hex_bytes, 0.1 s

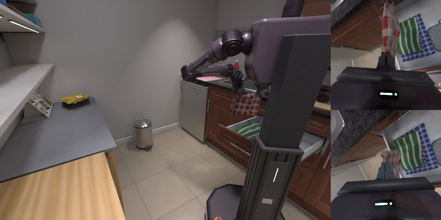R 718 369 1191, 15 89 42, 13 41 -90, 3. L 567 388 1169, 41 81 42, 13 41 -91, 5. Base. Camera 1356, -1 39 92, 100 2 0

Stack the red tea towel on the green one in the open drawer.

8007EF807800800800F368067F38128067F87EDFFF800800800
